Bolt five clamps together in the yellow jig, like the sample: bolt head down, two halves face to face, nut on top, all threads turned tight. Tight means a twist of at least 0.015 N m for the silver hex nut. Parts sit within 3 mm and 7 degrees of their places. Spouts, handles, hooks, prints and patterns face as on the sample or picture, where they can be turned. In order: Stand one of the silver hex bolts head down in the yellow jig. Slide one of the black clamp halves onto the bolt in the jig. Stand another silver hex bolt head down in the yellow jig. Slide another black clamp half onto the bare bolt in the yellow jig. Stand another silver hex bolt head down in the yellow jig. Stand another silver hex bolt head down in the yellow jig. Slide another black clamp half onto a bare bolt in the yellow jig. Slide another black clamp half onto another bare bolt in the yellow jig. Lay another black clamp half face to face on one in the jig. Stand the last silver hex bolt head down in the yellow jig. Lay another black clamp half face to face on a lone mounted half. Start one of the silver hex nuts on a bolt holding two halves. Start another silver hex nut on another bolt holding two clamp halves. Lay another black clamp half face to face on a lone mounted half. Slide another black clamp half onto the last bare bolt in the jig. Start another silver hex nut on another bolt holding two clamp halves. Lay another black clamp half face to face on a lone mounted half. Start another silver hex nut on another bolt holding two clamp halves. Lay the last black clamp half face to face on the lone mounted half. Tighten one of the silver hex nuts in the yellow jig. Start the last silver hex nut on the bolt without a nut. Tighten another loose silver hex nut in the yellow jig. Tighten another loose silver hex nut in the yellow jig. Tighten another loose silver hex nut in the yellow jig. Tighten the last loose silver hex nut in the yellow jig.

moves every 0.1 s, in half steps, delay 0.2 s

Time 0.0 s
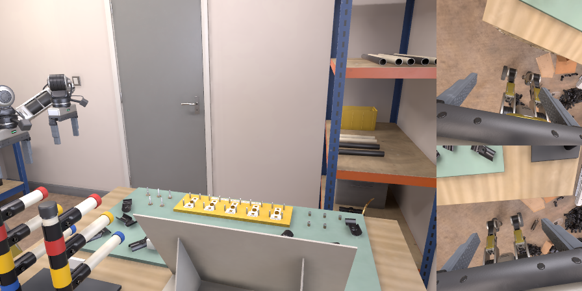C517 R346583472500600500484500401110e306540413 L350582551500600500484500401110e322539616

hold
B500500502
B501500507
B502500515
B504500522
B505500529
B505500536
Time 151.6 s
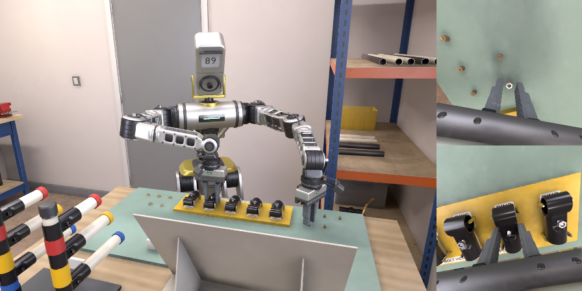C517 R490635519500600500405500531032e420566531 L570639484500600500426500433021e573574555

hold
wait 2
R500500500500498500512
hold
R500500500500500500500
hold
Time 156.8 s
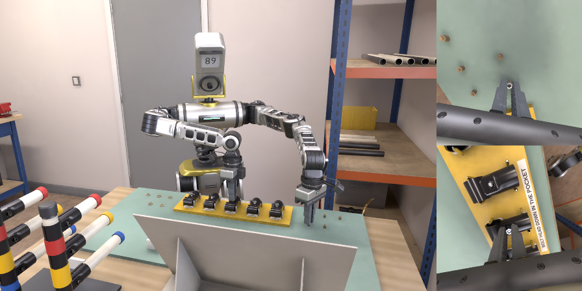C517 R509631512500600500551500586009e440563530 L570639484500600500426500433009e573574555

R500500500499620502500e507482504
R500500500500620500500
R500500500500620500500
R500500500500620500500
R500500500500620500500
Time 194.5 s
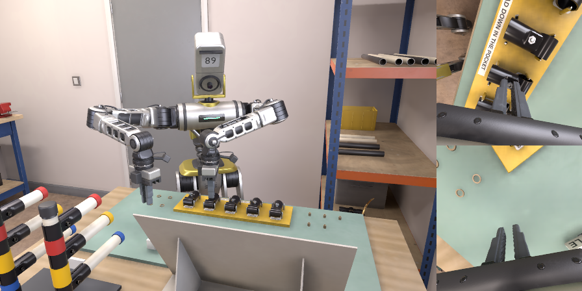C517 R435625498500600500577500436014e384561549 L489631518500600499478500403009e552559551

L500502500500620500500
L500502500500620500500e501510498
L500502500500620500500
L500502500500620500500
L500502500500620500500e501510498
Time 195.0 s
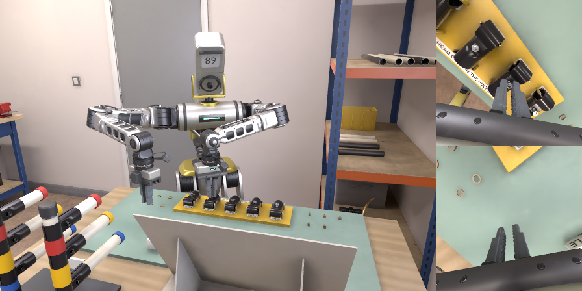C517 R435625498500600500577500436014e384561549 L490631518500600500402500478009e553563550

L500502500500620500500
L500502500500618500500
L500502500500618500500e498506499
Re503494499 L500502500500620500500
L500502500500620500500
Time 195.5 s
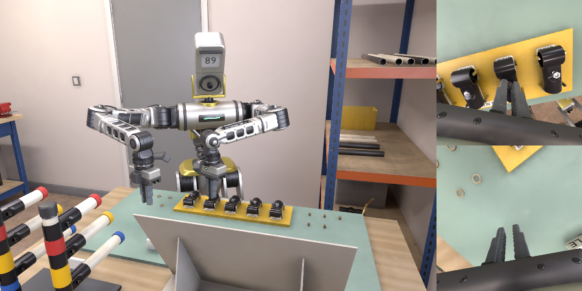C517 R435625498500600500577500436014e384561549 L490631518500600500437500578009e554566550

L500502500500620500500
L500502500500620500500
L500502500500620500500e498504499
L500502500500620500500
L500502500500620500500
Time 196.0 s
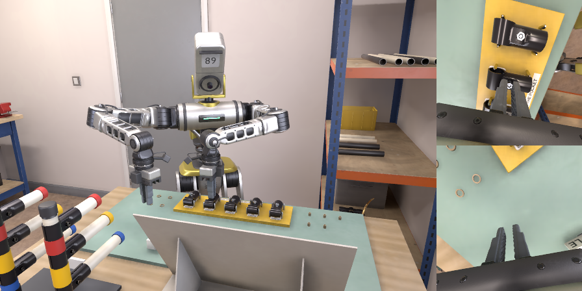C517 R435625498500600500577500436014e384560549 L490631518500600500543500590009e554568550

L500502500500620500500e498504499
L500502500500618500500
L500502500500618500500
L500502500500612500510
L500502500500570500508e498500499
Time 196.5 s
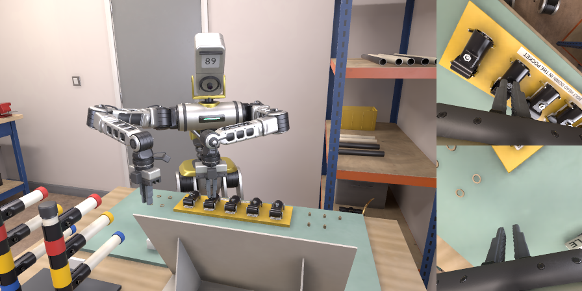C517 R435625498500600500577500436014e384560549 L490631518500600500600500500009e554569550

L500500500500526500500
hold
hold
hold
hold
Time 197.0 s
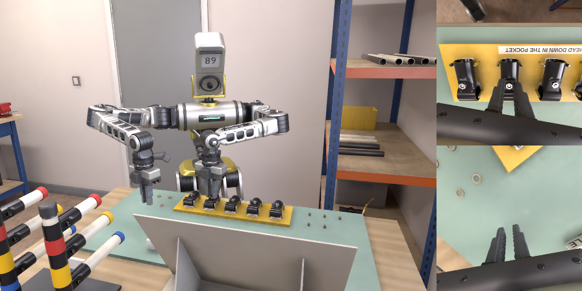C517 R435625498500600500577500436014e384560549 L490631518500600500586500449017e554570550

hold
R510500503500496500506 L500488500
R521500507500490500500 L503478499500496500500
R528500511500482500500 L514478496500480500500
R528500511500476500500 L524484493500458500500
R531500510500466500500 L530492491500432500500
R531500510500456500500 L531496489500412500500e524492506
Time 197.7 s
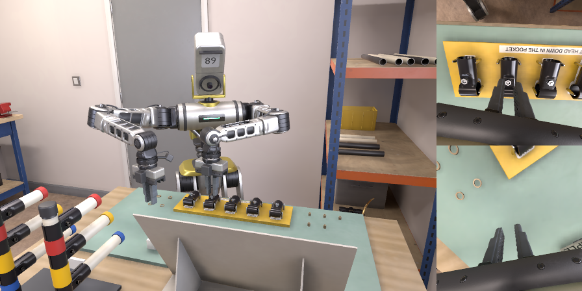C517 R439625500500600500581500442020e386560548 L491628518500600500589500454017e555568550

R530500512500444500500 L534500489500402500500e522492505
R530500512500436500500 L534500489500400500500e519488506
R530502512500426500500 L533502490500398500500
R528500511500418500500 L534500489500398500503
R531498510500410500500e515496490 L533498490502398501500
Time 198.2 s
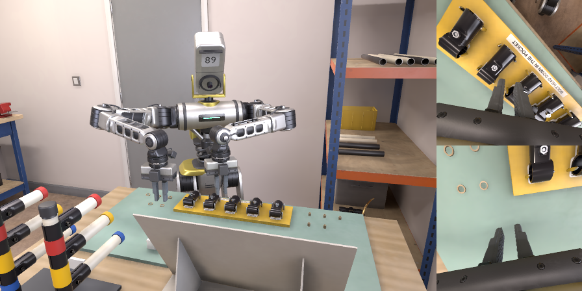C517 R447625503500600500599500484020e389559545 L499627515500600500595500532017e562566552

R531500510500404500500e517494489 L533500490500398500500
R531500510500400500500 L534500489500398500500
R530500512500398500500 L534500489500398500500e517492507
R530500512500398500500 L533500490500398500500e515492506
R530500512501398498500 L533500490500398500500e515494506
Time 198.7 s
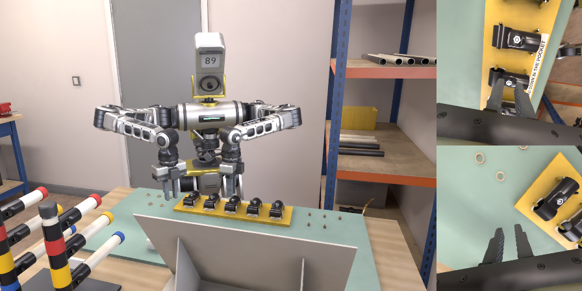C517 R455625506500600500577500564020e394560542 L508626512500600500528500596020e567565554

R531500510501398498500 L533500490500398500500e515496506
R531502510500398500500 L534500489500398500500e516490509
R529500509500398500500 L534500489500398500500
R530500512500398500500 L534500489500398500500
R530500512500398500500 L533500490500398500500
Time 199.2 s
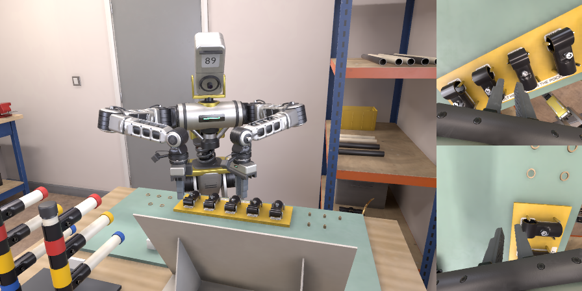C517 R463625509500600500492500600020e399561539 L517626509500600500438500578020e572563556

R530500512500398500500 L533500490500398500500e512492507
R529500509500398500500 L534500489500398500500e513488509
R531500510500400500500 L531500489500398500500e511490508
R531500510500404500500 L533502490500398500500e511496506
R530500512500408500500 L534500489499398502500e512496507
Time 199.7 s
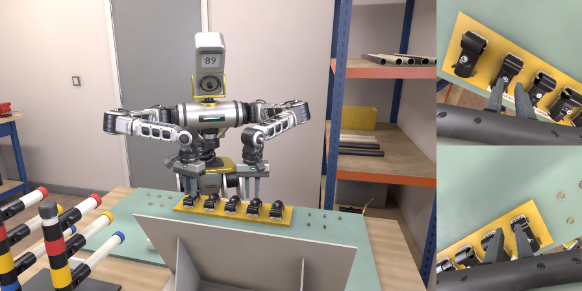C517 R472625512500600500413500550020e404563536 L526626506500600500400500493020e576561558

R530500512500416500500 L534500489499398502500e513492509
R530500512500426500500 L533498490500398500500
R531500510500436500500 L533498490500398500500
R528500511500446500500 L533500490500398500500
R530502512500456500500e526496494 L532502488500398500500e504492505
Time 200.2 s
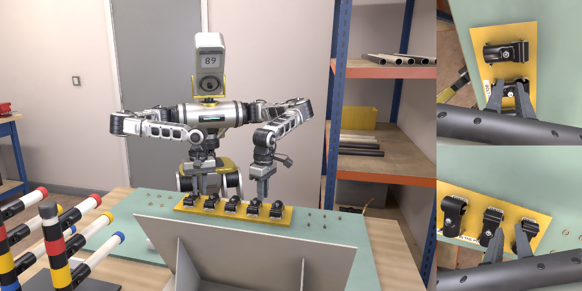C517 R480625515500600500404500471020e411564533 L535626503500600500448500414020e579559560

R528504511500464500500 L532502488500400500500e503490504
R527510510500474500500 L531504489500406500500e506496506
R523516508500484500500 L530508491500416500500e507502504
R514522503500492500500 L519518494500440500500e504504502
R506522501 L508522498500466500500
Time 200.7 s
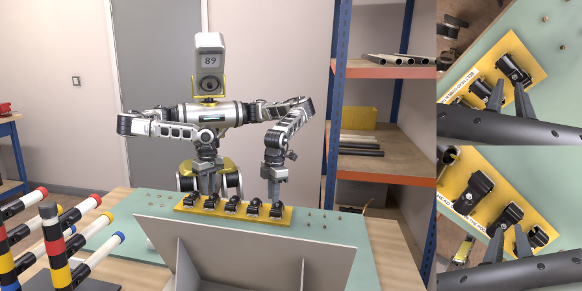C517 R488626518500600500423500436020e418564532 L544627501500600500538500408020e581558561

R500514500 L500516500
L500504500500498500500
L499500502500500500500
hold
hold
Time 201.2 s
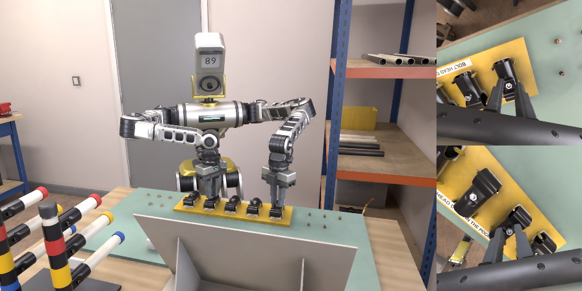C517 R490631518500600500425500433020e420566531 L547631500500600500564500423020e581560561

R500500500500500500480 L501500498500500500480
hold
hold
hold
R500500500500508500500 L499500502500508500500
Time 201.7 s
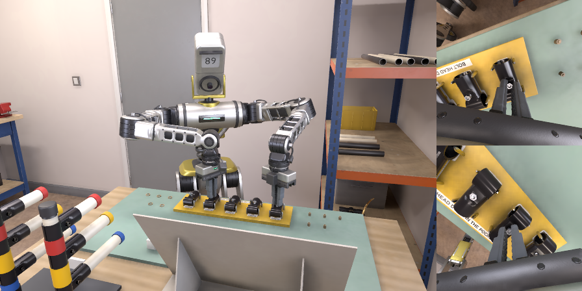C517 R490630518500600500425500433009e420566531 L547631500500600500565500424009e581560561

R500500500500548500500 L499500502500550500500
R500500500500594500500 L499500502500596500500
R500500500500614500500 L499500502500616500500e503508499
R500500500501618498500 L499500502500618500500
R500500500501620498500 L500500500500618500500
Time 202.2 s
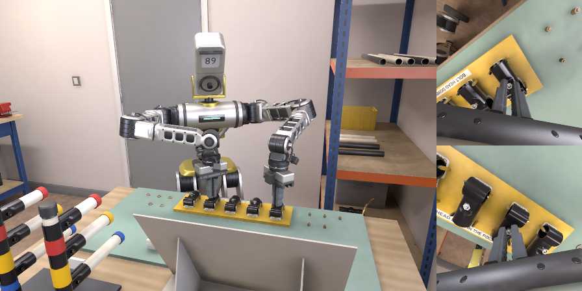C517 R490630518500600500407500464009e420566531 L547631500500600500533500405009e582561561

R502500501500620500500e502488501 L500500500500620500500e501508498
R502500501500618500500 L500500500501620498500
R500500500500618500500 L500500500501620498500
R500500500500620500500 L500500500500620500500e504506502
R502500501500620500500 L502500501500618500500
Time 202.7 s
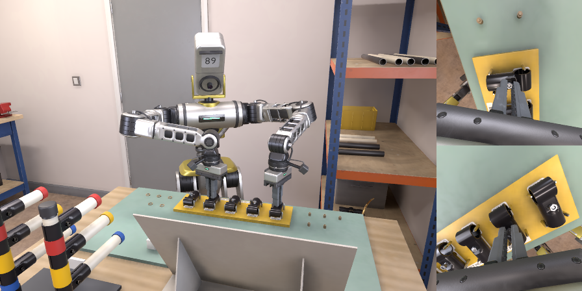C517 R490631518500600500426500568009e420564531 L547631500500600500429500429009e583563561

R502500501498618499500 L502500501500618500500
R502500501498618499500e501486503 L500500500500620500500e501504498
R500500500500618500500 L500500500500620500500
R500500500500620500500 L500500500501620498500
R500500500500620500500 L500500500501620498500e500506500
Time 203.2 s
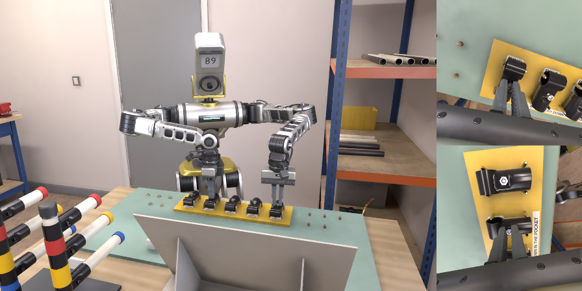C517 R490631518500600500528500596009e420562531 L547631500500600500405500533009e583565562

R500500500500618500500 L500500500500620500500
R500500500500618500500 L500500500500620500500
R500500500500620500500e504484502 L500500500500620500500e497502501
R500500500498620499500 L500500500500620500500
R500500500500618500500 L500500500500620500500
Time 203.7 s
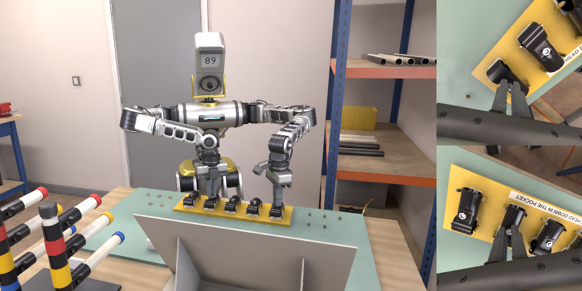C517 R490631518500600500599500517009e421559532 L547631500500600500489500599009e584568561

R501500498500618500500 L500500500500620500500e502506501
R501500498500620500500 L500500500500618500500
R500500500500620500500 L500500500500618500500e500498500
R500500500500610500510 L500500500500612500510
R500500500500570500508 L500500500500572500508
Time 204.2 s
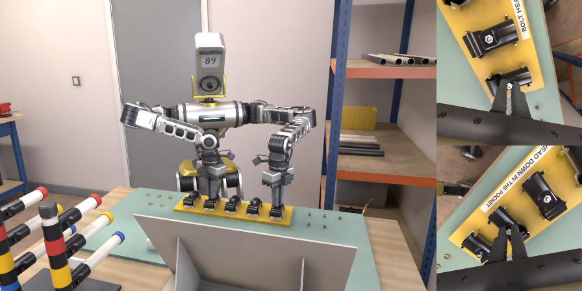C517 R490631518500600500558500419009e422556532 L547631500500600500584500554009e584569561

hold
L500500500
hold
hold
R500500500500450500500 L500500500500450500500
R500500500500400500500 L500500500500400500500e498496499
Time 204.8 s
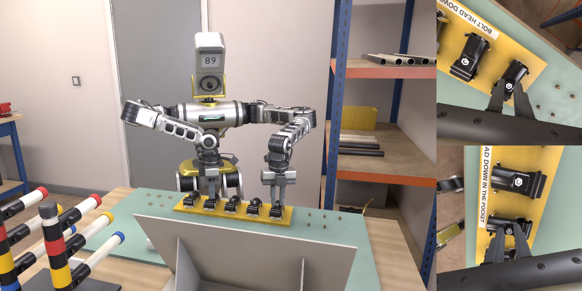C517 R490631518500600500509500400017e423554533 L547631500500600500600500503017e584569561

R500500500500382500500e496510498 L500500500500382500500
R500500500500382500500 L498498499500382500500
R500500500500380500500 L500500500500380500500
R500500500500380500500 L500502500500380500500e501494503
R500500500500380500500 L500500500500380500500
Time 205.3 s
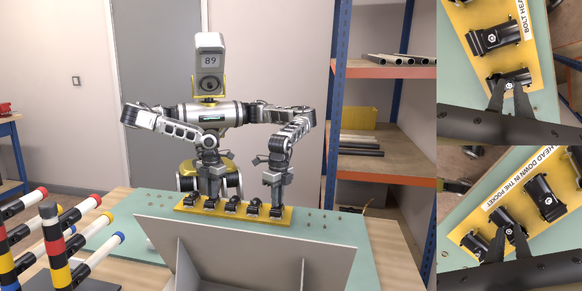C517 R490631518500600500578500438017e422556532 L547630500500600500567500574017e584568561

R500500500500380500500 L500498500500380500500
R500500500500380500500e496506500 L500500500500380500500e500492500
R500500500501382498500 L500500500500380500500
R500500500500382500500 L500500500500382500500
R500500500500380500500 L500500500500382500500e499490502
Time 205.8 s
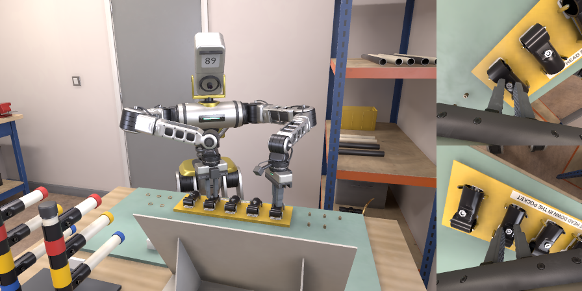C517 R490631518500600500590500544017e421560532 L547631500500600500462500592017e583567561

R502500501500380500500 L500500500500380500500
R500500500500380500500 L500500500500380500500
R498500499500380500500e498504499 L500500500500380500500e499492502
R500500500500380500500 L500500500500380500500
R500500500500380500500 L500500500500380500500
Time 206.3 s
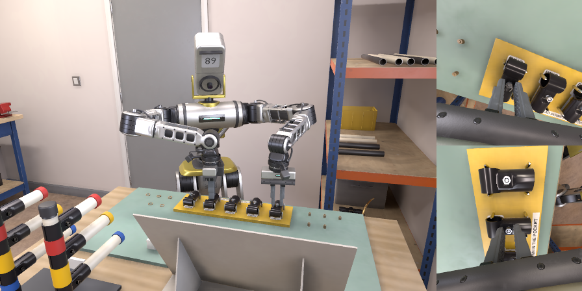C517 R490631518500600500500500600017e420563531 L547631500500600500400500506017e583565561

R500500500501380498500 L500500500500380500500e497490501
R500500500500380500500 L500500500500380500500
R500500500500380500500e503502499 L500500500500380500500
R500500500500380500500 L500500500500380500500
R500500500500382500500 L500500500500382500500e496486500
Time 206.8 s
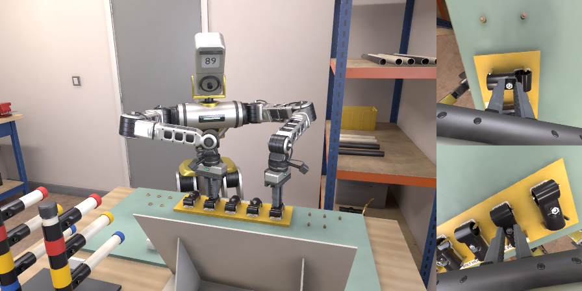C517 R490631518500600500410500543017e419565531 L547631500500600500451500413017e582563561

R500500500500382500500 L499500502500382500500
R500500500500388500483 L500500500498388499483
R500500500500430500500 L500500500500430500500
R500500500500474500500 L500500500500474500500
hold
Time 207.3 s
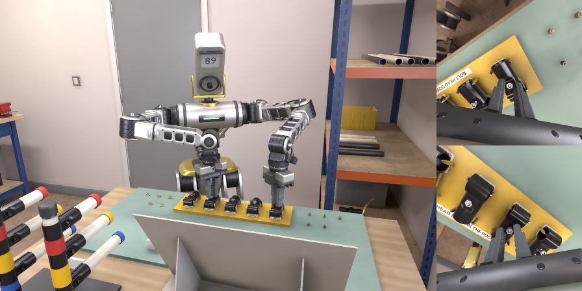C517 R490631518500600500420500440017e419567531 L547631500500600500555500417009e582560561

hold
hold
hold
hold
hold
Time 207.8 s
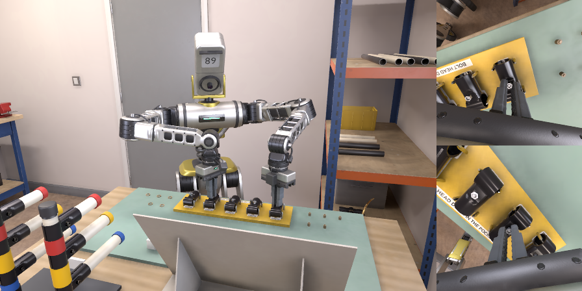C517 R490631518500600500428500431009e419567531 L547631500500600500565500424009e582560561

hold
R500502500500550500500 L500500500500550500500e500500500
R500502500500600500500 L500500500500600500500
R500500500500618500500e502488501 L500500500500618500500
R500500500500620500500 L500500500500620500500
R500502500500620500500 L500500500500620500500e504506502
R500502500500620500500 L500500500500620500500
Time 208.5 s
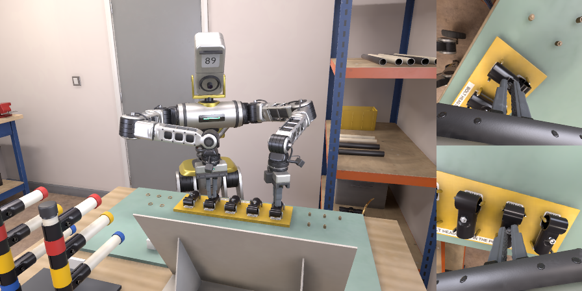C517 R490631518500600500400500494009e419566531 L547631500500600500500500400009e582562561

R500500500500620500500 L500500500500620500500
R500500500500618500500 L500500500500618500500e504506502
R500502500501618498500e499488502 L500500500500618500500
R499502502501620498500 L500500500500620500500
R499500502500620500500 L500500500500620500500
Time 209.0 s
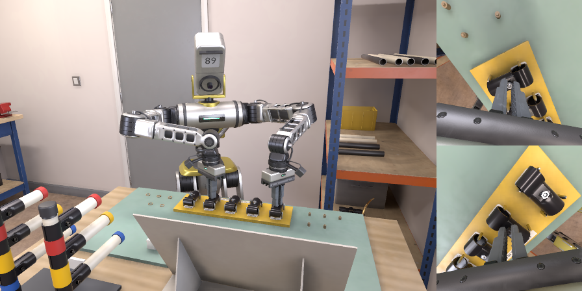C517 R490631518500600500451500587009e420564531 L547631500500600500410500456009e583564562

R502500501500620500500 L500500500500620500500e499506497
R502500501500620500500 L500500500501620498500
R500502500500620500500 L499500502501620498500
R500502500501620498500e504488502 L499500502500620500500e501504498
R500500500501620498500 L500500500500620500500
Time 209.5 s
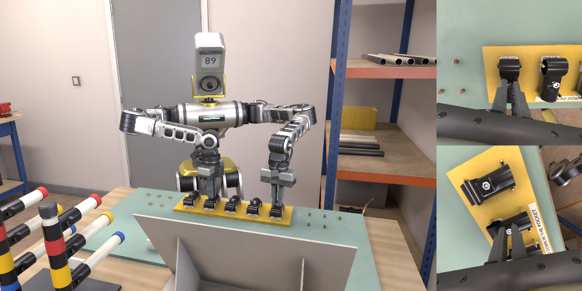C517 R490631518500600500557500582009e420562531 L547631500500600500422500562009e583566561

R500500500500620500500 L500500500500620500500
R502500501500618500500 L500500500500620500500e502504501
R502500501500618500500 L500500500500618500500
R500500500500620500500 L500500500501618498500
R500500500500620500500e505484503 L500500500500620500500e498502499
